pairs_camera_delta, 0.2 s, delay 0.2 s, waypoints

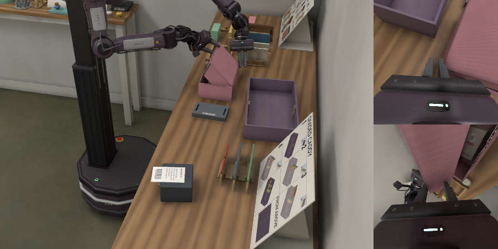R 130 -364 2083, 71 19 68, -67 49 56, 41. L 275 -293 2145, 6 100 -2, -100 6 -6, 13. Base. Camera 1984, 0 -80 -60

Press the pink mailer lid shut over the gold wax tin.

R: position x=-3 y=+18 z=+13 rotation rx=-1.5 ry=+3.6 rz=-4.1 grip=-1 | L: position x=-2 y=+2 z=+0 rotation rx=-0.1 ry=-0.1 rz=+0.3 grip=+1 | base forward=+0 left=+0 turn_left=+0.0
